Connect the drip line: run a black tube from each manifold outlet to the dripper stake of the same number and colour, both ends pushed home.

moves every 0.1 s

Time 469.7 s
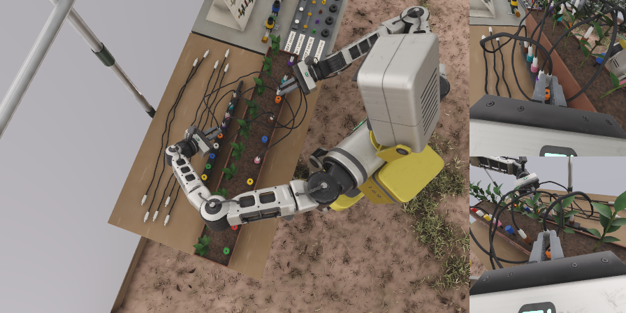C578 R540745360414541469466500594010e652710407 L483762329568545558565500424010e485703247

hold
hold
hold
hold
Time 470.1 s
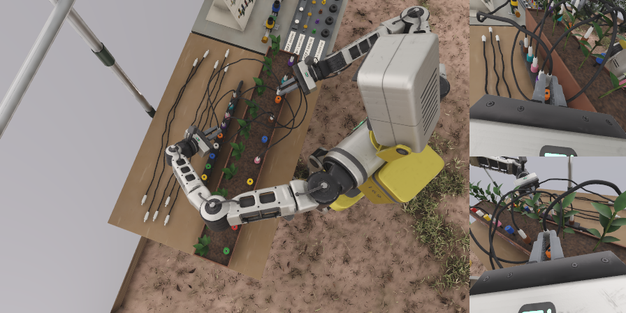C578 R540745360414541469466500594010e652710407 L483762329568545558565500424010e485703247

hold
hold
hold
hold
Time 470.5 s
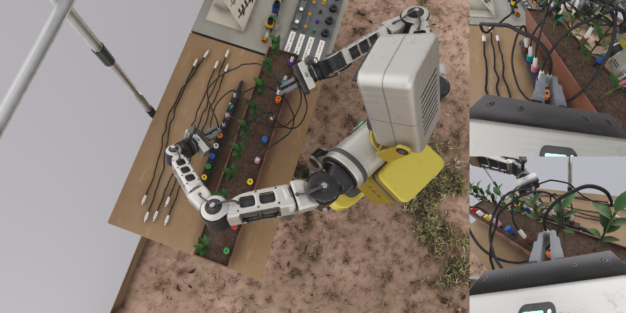C578 R540745360414541469466500594010e652710407 L483762329568545558565500424010e485703247

hold
hold
hold
hold
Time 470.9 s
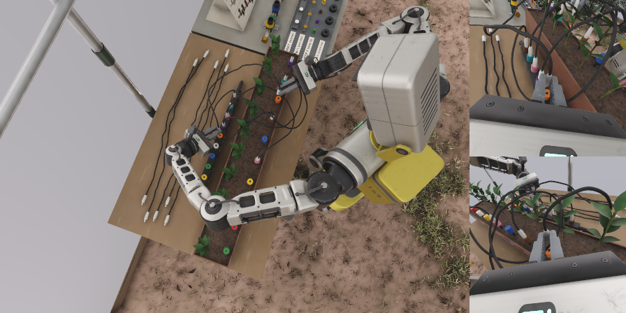C578 R540745360414541469466500594010e652710407 L483762329568545558565500424010e485703247

hold
hold
hold
hold
